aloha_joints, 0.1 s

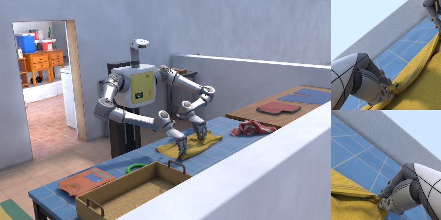R joints 60 60 -82 108 20 -57 89, 716 -233 49, 20 0 -98, 98 0 20, 0, tips 17 42 135, 26 55 136, 9 56 136, -11 51 131. L joints 60 37 -83 112 6 -77 93, 651 15 52, 32 -5 -95, -94 13 -32, 0, tips 17 -41 135, 26 -55 136, 9 -55 136, -11 -51 131. Torso joints 677. Base. Camera 1877 -1523 810, -68 68 -28, 71 70 -3
[1.049, 0.648, -1.446, 1.960, 0.102, -1.335, 1.631, 0.00, 0.017, -0.041, 0.135, 0.026, -0.055, 0.136, 0.009, -0.055, 0.136, -0.011, -0.051, 0.131, 1.051, 1.044, -1.430, 1.879, 0.342, -0.987, 1.551, 0.00, 0.017, 0.042, 0.135, 0.026, 0.055, 0.136, 0.009, 0.056, 0.136, -0.011, 0.051, 0.131, 0.677, 0.000, 0.000, 0.000]

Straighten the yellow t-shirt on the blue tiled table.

[1.038, 0.657, -1.471, 1.981, 0.034, -1.348, 1.666, 0.00, 0.023, -0.083, 0.114, 0.018, -0.031, 0.124, 0.006, -0.043, 0.130, -0.011, -0.051, 0.131, 1.007, 1.068, -1.422, 1.946, 0.218, -1.025, 1.627, 0.00, 0.023, 0.083, 0.114, 0.019, 0.031, 0.124, 0.006, 0.042, 0.129, -0.011, 0.051, 0.131, 0.677, 0.000, 0.000, 0.000]
